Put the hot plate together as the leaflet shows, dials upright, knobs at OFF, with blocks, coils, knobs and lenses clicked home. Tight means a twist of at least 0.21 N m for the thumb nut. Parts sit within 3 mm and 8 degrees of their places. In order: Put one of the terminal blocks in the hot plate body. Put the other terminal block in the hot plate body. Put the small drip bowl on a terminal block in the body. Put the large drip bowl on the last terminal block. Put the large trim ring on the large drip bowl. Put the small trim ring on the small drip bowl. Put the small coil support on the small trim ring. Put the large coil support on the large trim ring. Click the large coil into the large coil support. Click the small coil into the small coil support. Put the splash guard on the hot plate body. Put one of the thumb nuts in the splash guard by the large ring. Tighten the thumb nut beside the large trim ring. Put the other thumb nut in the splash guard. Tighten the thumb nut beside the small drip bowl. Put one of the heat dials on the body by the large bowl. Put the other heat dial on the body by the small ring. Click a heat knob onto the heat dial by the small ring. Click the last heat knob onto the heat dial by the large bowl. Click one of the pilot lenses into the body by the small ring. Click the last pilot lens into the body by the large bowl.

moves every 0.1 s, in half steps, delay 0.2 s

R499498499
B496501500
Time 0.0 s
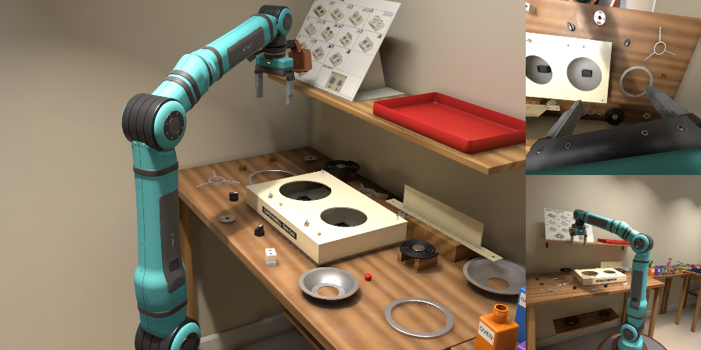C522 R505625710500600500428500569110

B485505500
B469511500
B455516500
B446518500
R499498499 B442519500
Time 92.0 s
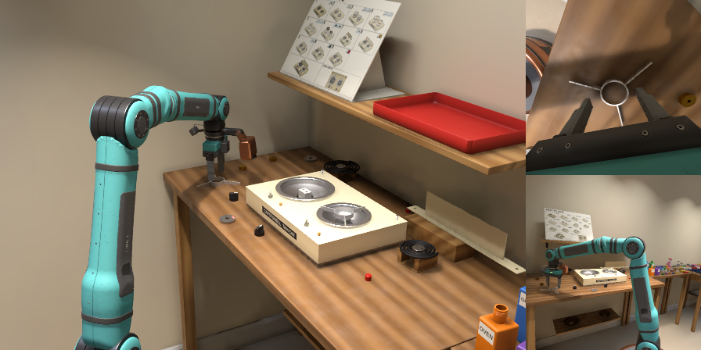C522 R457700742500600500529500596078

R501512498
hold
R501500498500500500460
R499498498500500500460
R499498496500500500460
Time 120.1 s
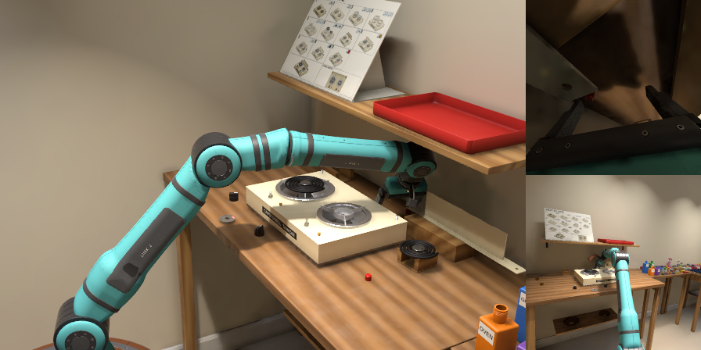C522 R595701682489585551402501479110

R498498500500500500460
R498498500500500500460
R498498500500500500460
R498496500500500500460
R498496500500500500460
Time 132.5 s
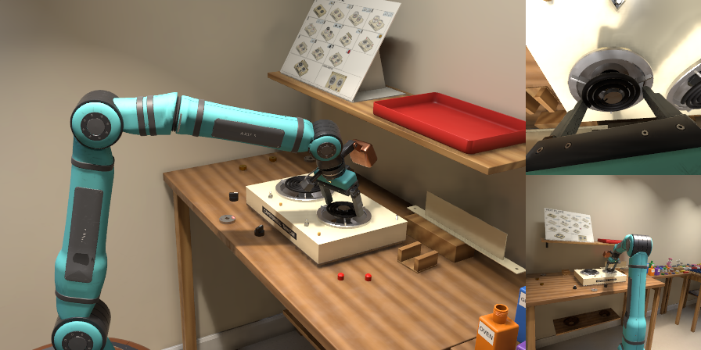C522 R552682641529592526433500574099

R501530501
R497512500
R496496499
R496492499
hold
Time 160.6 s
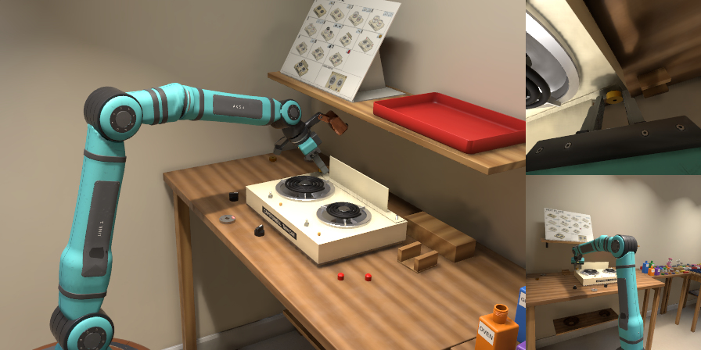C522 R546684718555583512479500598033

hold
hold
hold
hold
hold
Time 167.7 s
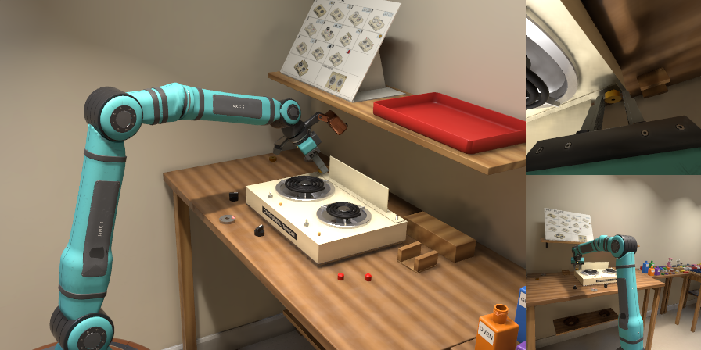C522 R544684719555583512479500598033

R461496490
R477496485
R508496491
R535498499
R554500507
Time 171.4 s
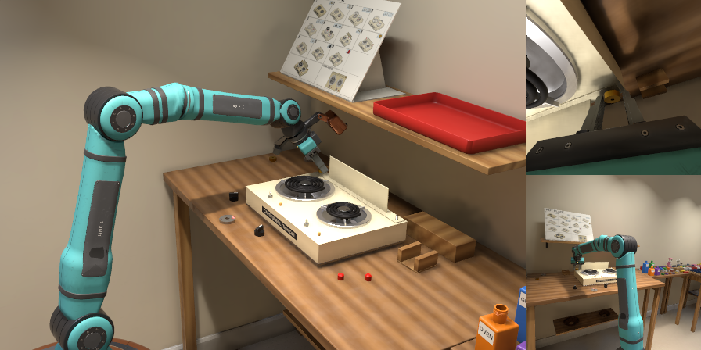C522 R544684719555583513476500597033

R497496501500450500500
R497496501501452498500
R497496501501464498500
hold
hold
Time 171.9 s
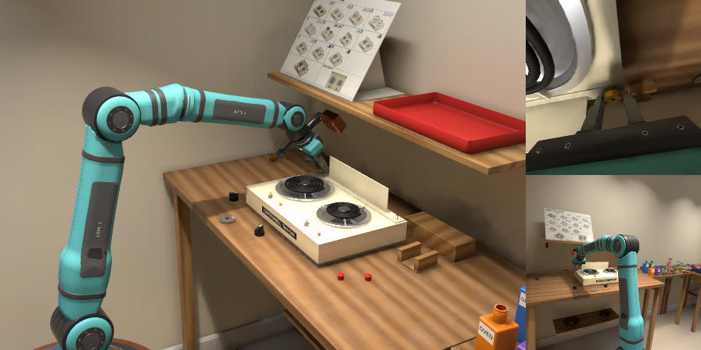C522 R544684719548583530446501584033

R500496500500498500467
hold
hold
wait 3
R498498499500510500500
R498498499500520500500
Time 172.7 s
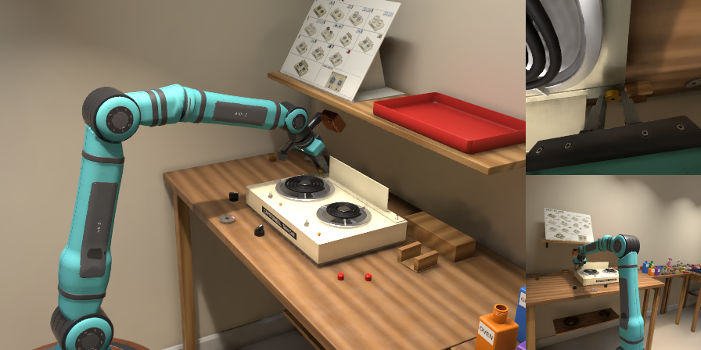C522 R544684719547583531443501582026

R498498499500530500500
R498498499500532500500
R498498499500528500500
R498498499500522500500
R498498499500518500500
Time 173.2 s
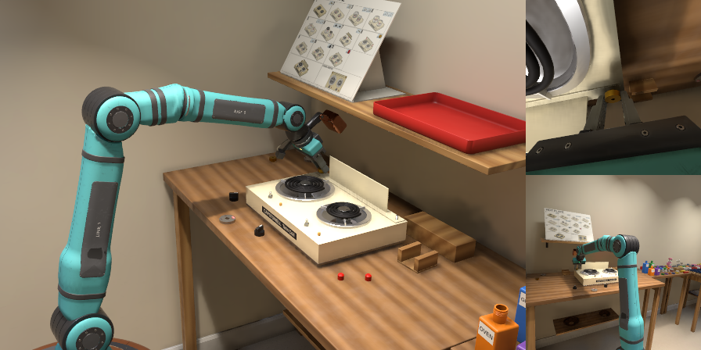C522 R544684719550583525454501589026

R498498499500516500500
R498498499500500500500
hold
hold
hold
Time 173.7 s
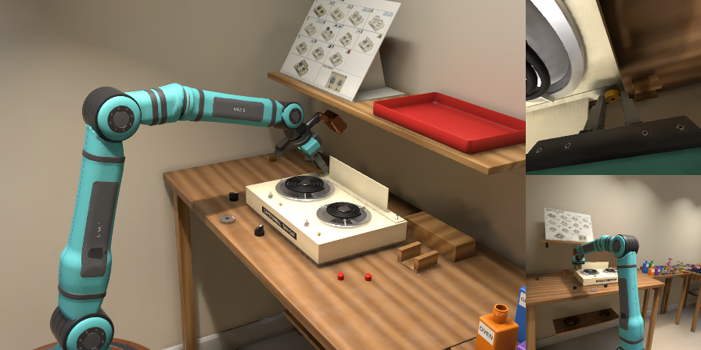C522 R544684719552583521461501592026

hold
R498496499500510500500
R498496499500520500500
R498496499500522500500
hold
hold
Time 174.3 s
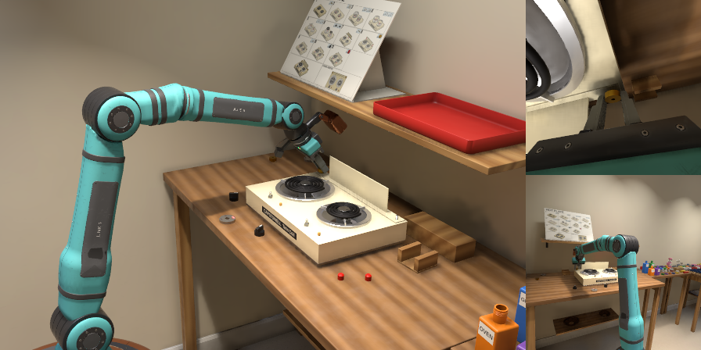C522 R544684719552583521462501592026

hold
hold
hold
R498496499501500498500
R498496499500498500510
hold
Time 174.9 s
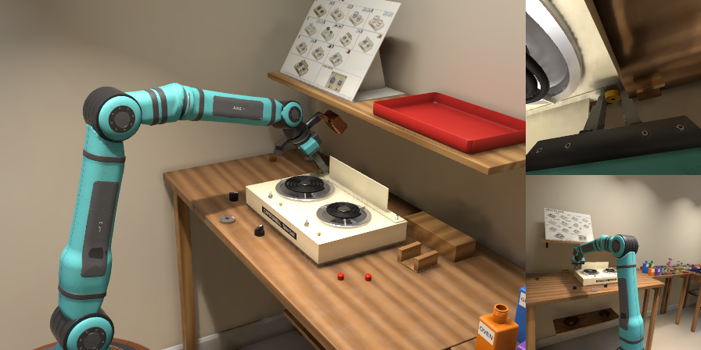C522 R544684719553583517468501595026

hold
R498498499
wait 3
R496478501500498500500
R493460508
R480454531500494500500
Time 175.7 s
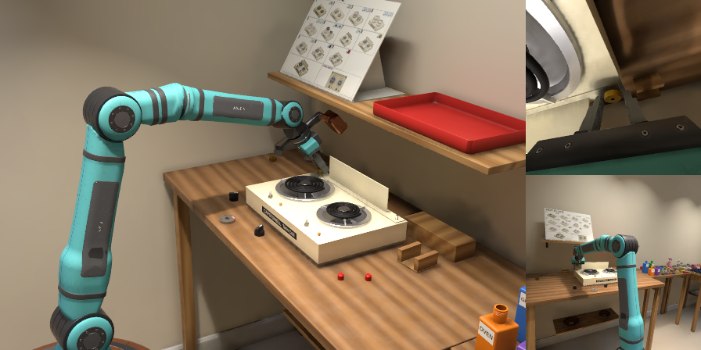C522 R544684719553583518467501594036

R465464557500490500500
R446482591500486500500
R433498614499482502506
R424508631499478502500
R422516636499478502509
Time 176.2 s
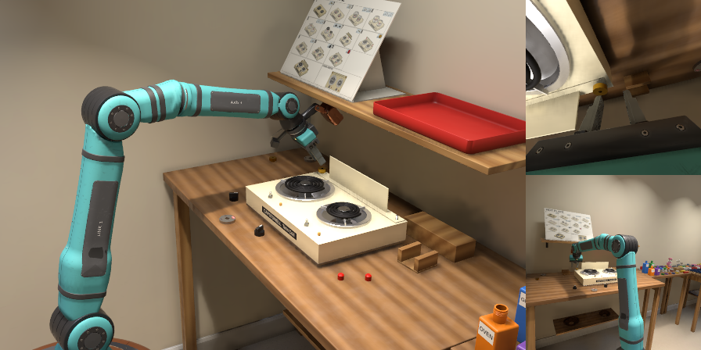C522 R540678726552583520463501593036

R421522638500478500500
R421524637502478501500
R421524637503476499500
R422526637503476499500
R421530637503476499500
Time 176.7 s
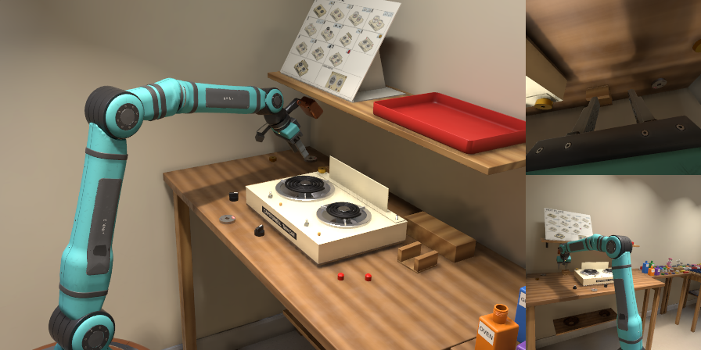C522 R526681751548584526451501587051

R423532636503478499500
R426540631503478500500
R431544620503480500500
R444544594503484500500
R462542565
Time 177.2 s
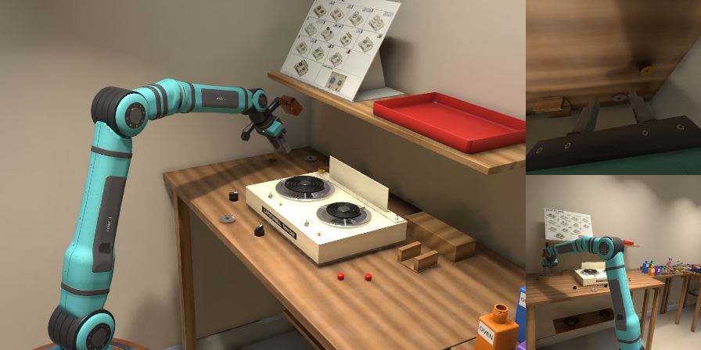C522 R512688777544583534438501579051

R478528534503494500500
hold
hold
hold
hold
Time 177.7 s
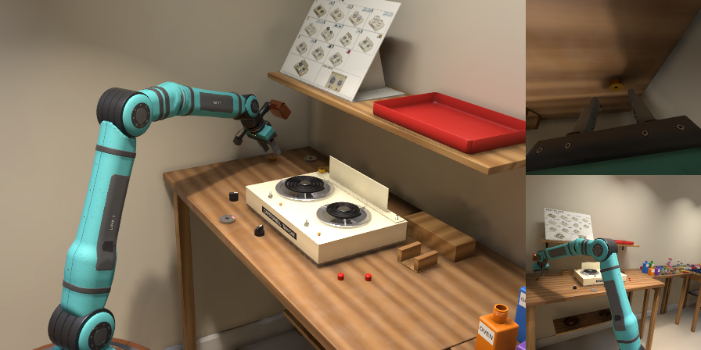C522 R505695790542583538433501574051

hold
hold
R503498497
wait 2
R501496496
hold
R500496497
hold
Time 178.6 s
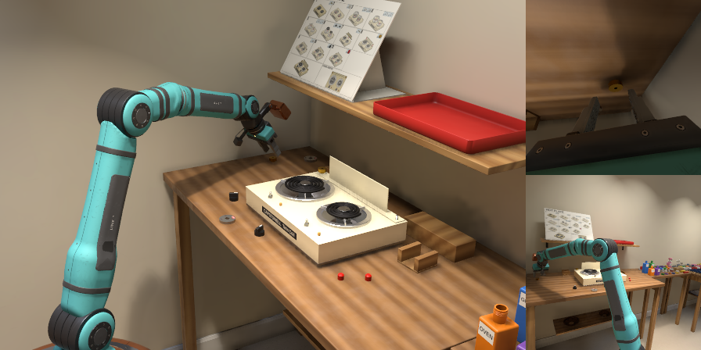C522 R505695790542582538433500574051

hold
R501492501500510500500
R503486506500520500500
R503486511500532500500
R505490515500540500500
R505500514500538500500
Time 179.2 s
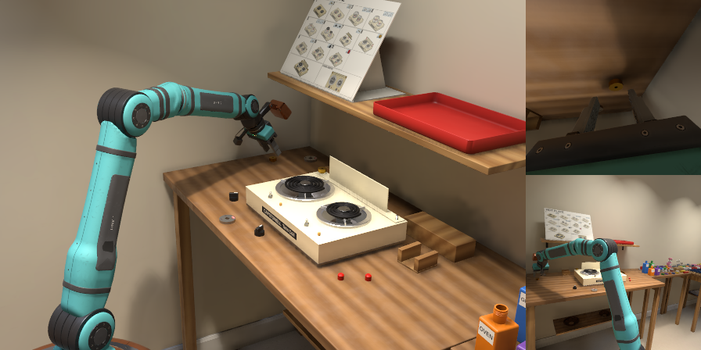C522 R505695790543582537435500576051

R503506510500530500500
R502506504
hold
hold
hold
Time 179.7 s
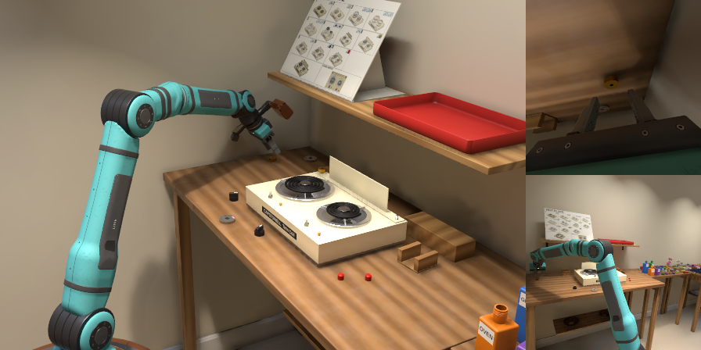C522 R506695793550583527453500588051

hold
R498516499
R499532497
R499542497
R501542498
R499528497
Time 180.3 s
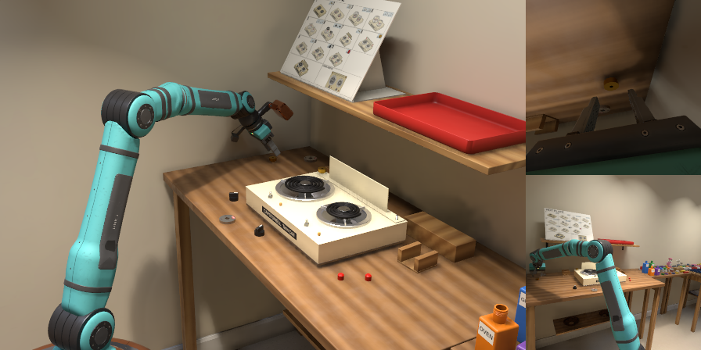C522 R506698793550583526454500589051

R501516498
hold
R499500497500500500460
R499498497500500500460
R499498497500500500460
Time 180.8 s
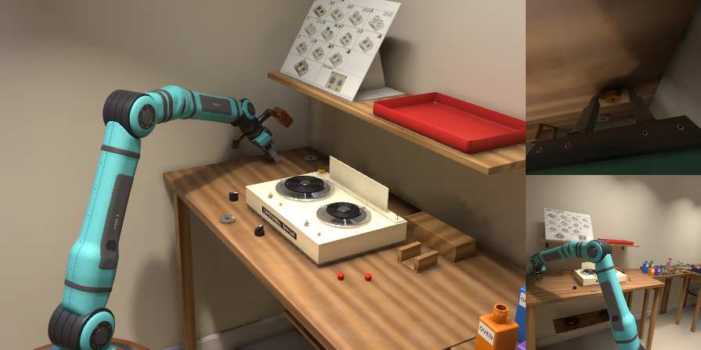C522 R506702793550583526454500589051

R498496499500500500472
hold
hold
hold
hold
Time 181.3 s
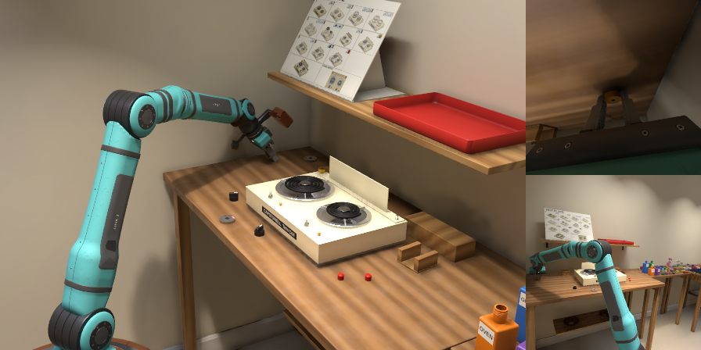C522 R506703793550583526454500589026

R503476490
R505456478
R512438447499496502500
R518434414495492504500
R526438382495488506500
R528444365493486508500
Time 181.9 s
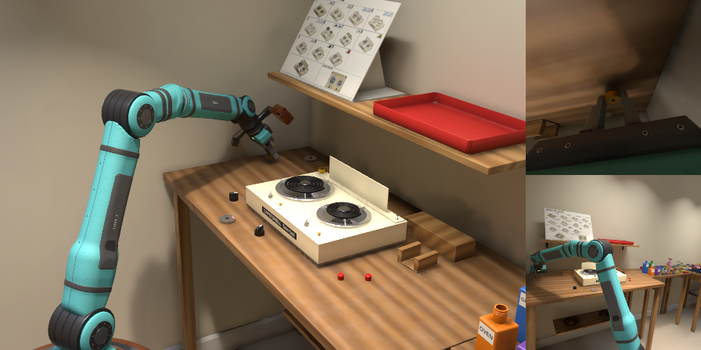C522 R507698791550583526453500589026

R529452355492486509500
R529456352490486508500
R531460350490486508500
R531460351493486507500
R531462350493484507500
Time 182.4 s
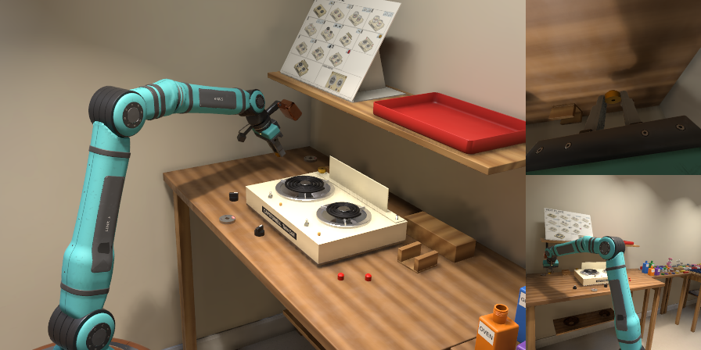C522 R512688767543586526446502584026

R531462351494484508500
R532464350494484508500
R533464352494484508500
R533466350494484508500
R534468351494484508500
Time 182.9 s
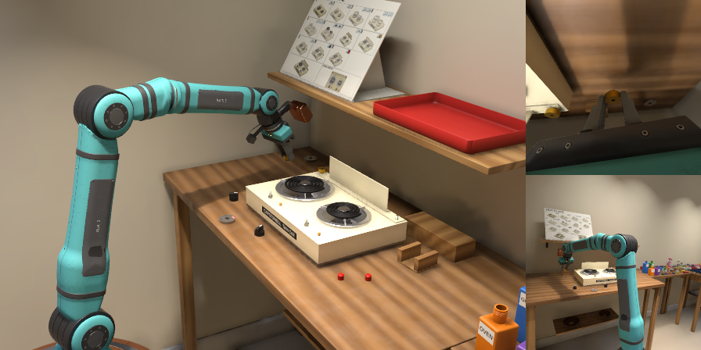C522 R518682739536589527438502578026

R537472352493484508500
R540476352495486506500
R546482353497486506500
R552488354499484504500
R560492358500484503500
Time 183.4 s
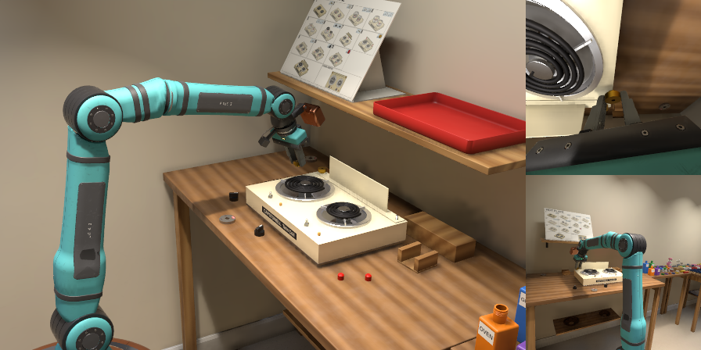C522 R525676711529592527429501571026

R569494362500484500500
R576498369501484499500
R585504375506486498500
R595510382507486497500
R604512389509486495500
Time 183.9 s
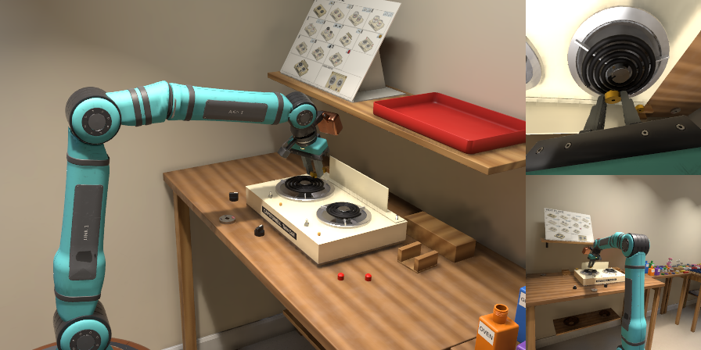C522 R537675685524592530422500563026

R608508394510486493500
R610506396510486493500
R605498391512486492500
R598496387512486492500
R591496385512486492500
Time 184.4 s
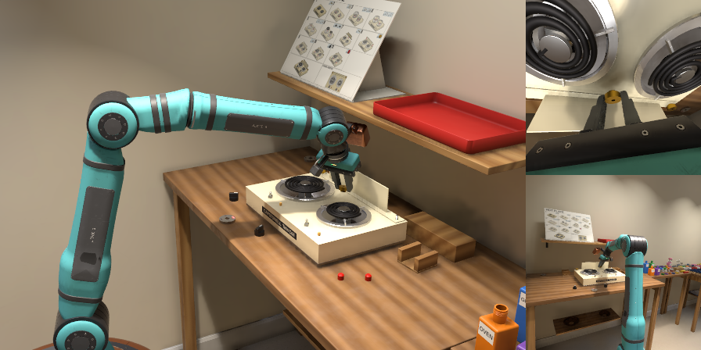C522 R556677663523590537417499555026

R587498389511486491500
R591500403511486491500
R595502420510486490500
R584506444
R562512468505492493500
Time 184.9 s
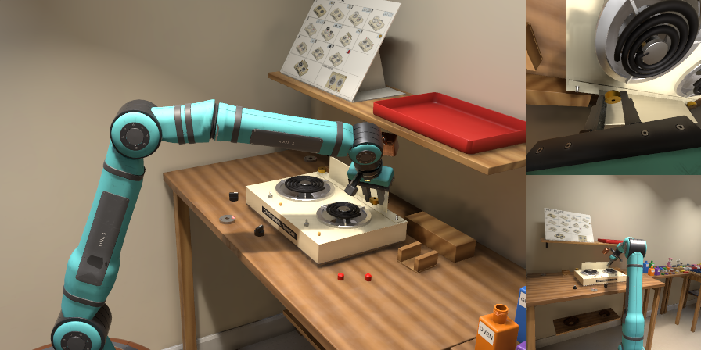C522 R574677643524585546412499547026

R535510485
hold
hold
hold
hold
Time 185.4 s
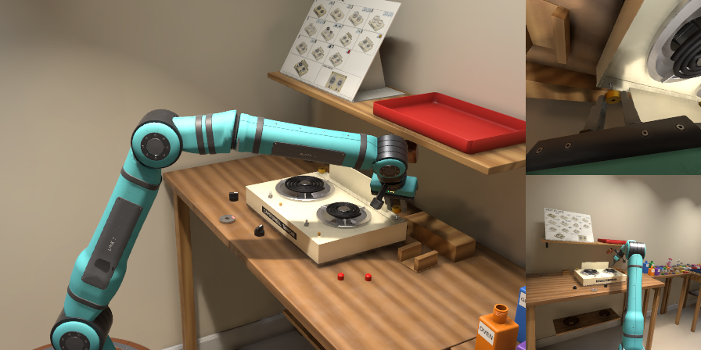C522 R586680636524583551409501542026

hold
hold
R496496502
R495496503
hold
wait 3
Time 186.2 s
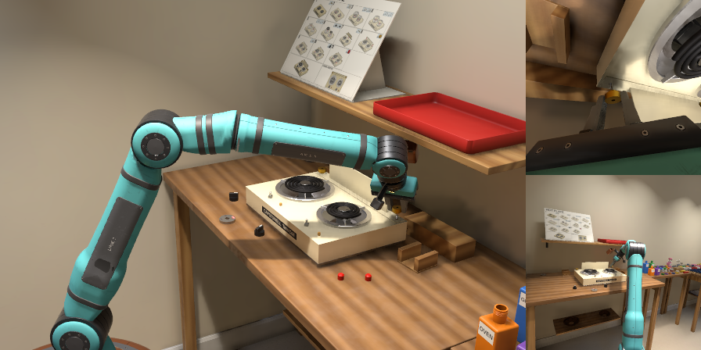C522 R586680636524583551409501542026

R498506501
R498516501
R498524501
R498524501500502500500
R498516501500514500500
R500516500499530503500
R500516500499542503500
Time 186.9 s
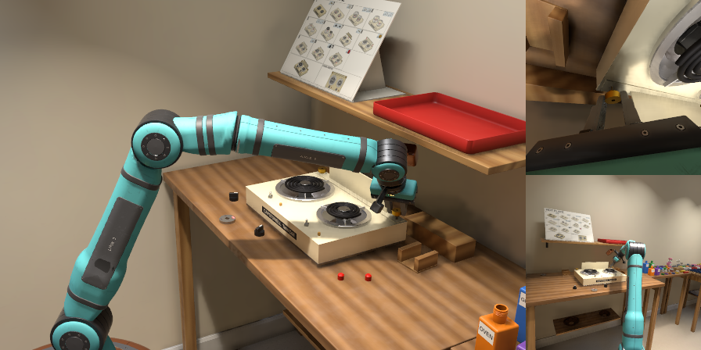C522 R586682636525582551409501542026

R500516500499548503500
R500516500499548503500
R500516500500546503500
R496502498498536501500
hold
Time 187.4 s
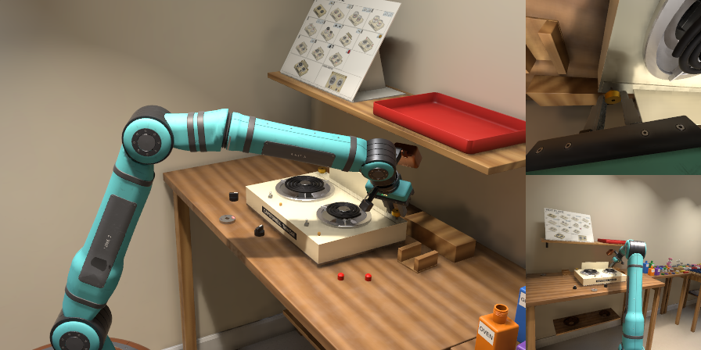C522 R587683636536582544422501562026

hold
hold
hold
hold
R481502488499500501510
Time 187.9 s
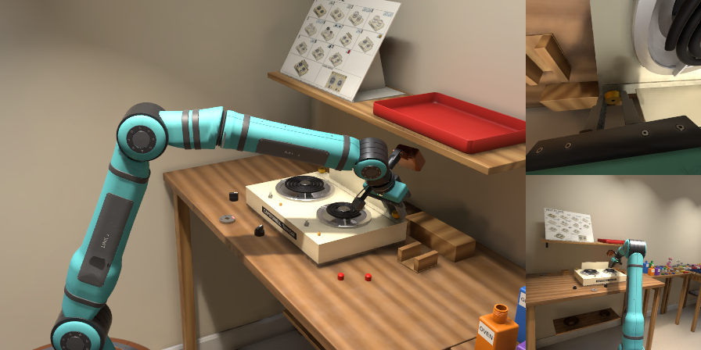C522 R587684636542582538433501574026

R469502477499500501507
R473498473
R488494478
R513496498
R530498517
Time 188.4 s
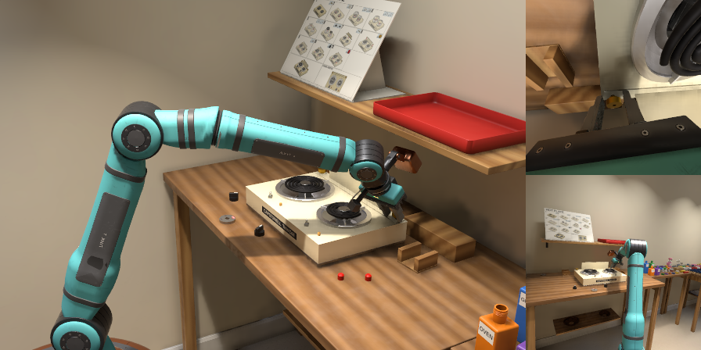C522 R584684633542582538433501574033

R540496534
R543496539
R527496538
R505496529
R482496508
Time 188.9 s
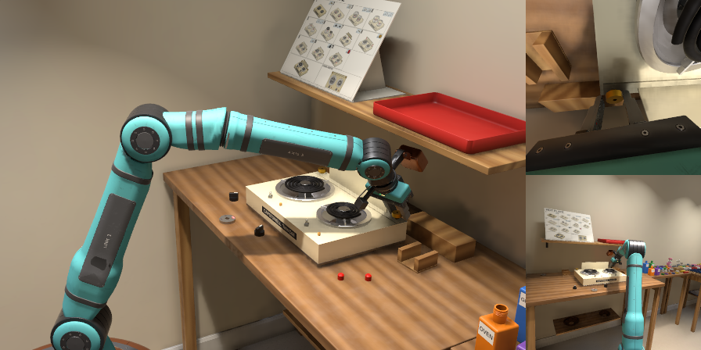C522 R589684637541583538432500574034

R463494485
R453496468
R451496461
R467496462
R489496471
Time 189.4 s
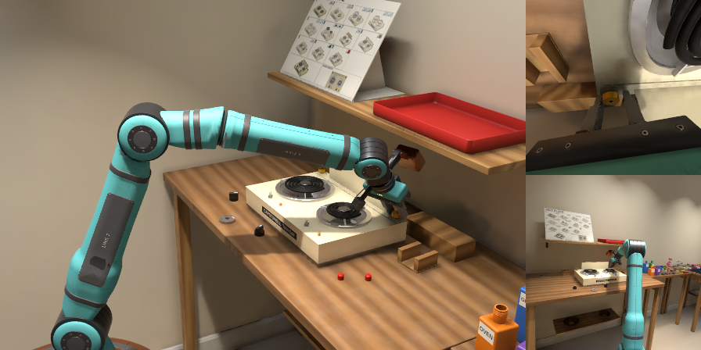C522 R586684636542583537433501574034

R512496492
R533498514
R541498532
R541498541
R527498538
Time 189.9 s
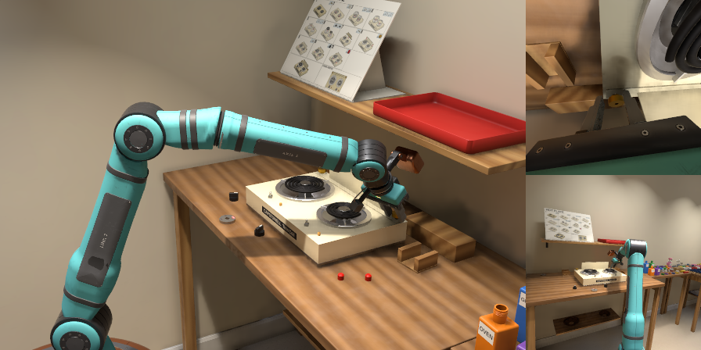C522 R587684635542583538432500574034

R507498528
R482496508
R463494485
R453494468
R453496460
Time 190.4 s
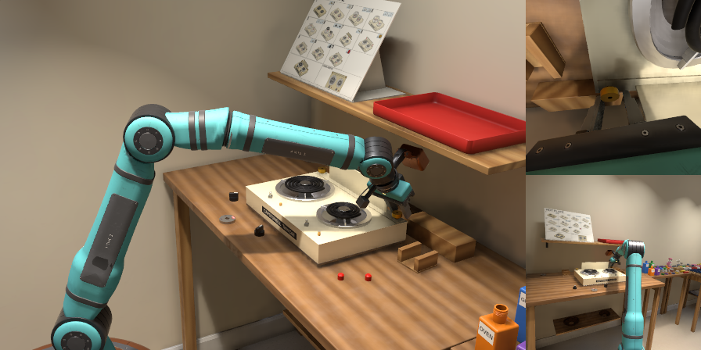C522 R589684639542583538433500574033

R466496463
R487496472
R514496494
R533498514
R542498531
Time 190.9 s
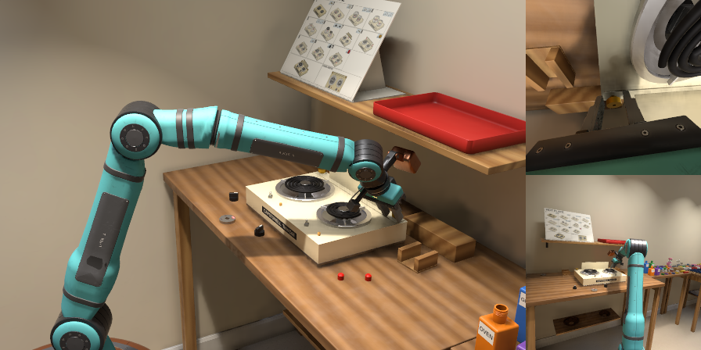C522 R584684633542583538433501574033

R543498539
R526496537
R505496529
R480496507
R463494485
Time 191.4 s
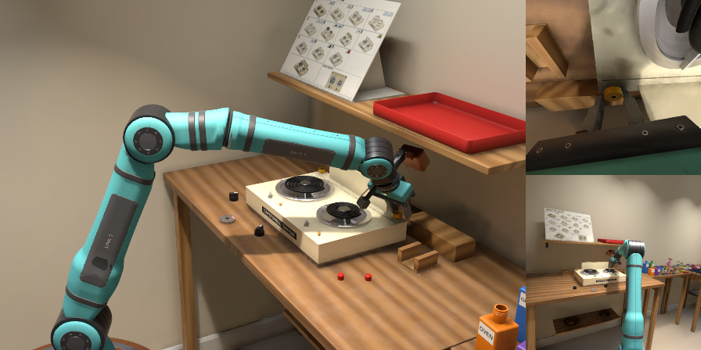C522 R591684638541583538433500574033

R453496468
R451496461
R467496462
R489496471
R512496492
